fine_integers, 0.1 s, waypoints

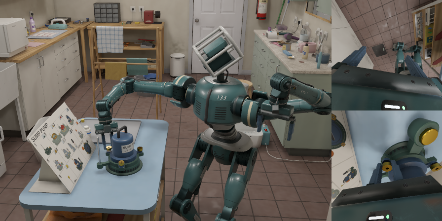R 494 -363 80, 16 24 -96, -83 55 0, 27. L 331 403 319, 0 0 -100, 0 -100 0, 110. Base. Camera 1560 783 924, -74 -55 -39, -59 80 0
49374,-36345,8037,-13579,25312,2029,2658,33089,40252,31863,31389,-7,-72,11000,0,0,0

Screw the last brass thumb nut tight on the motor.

49299,-36395,7946,-13673,25337,2123,3088,33142,40193,31855,31414,13,3,11000,-43,-3,3
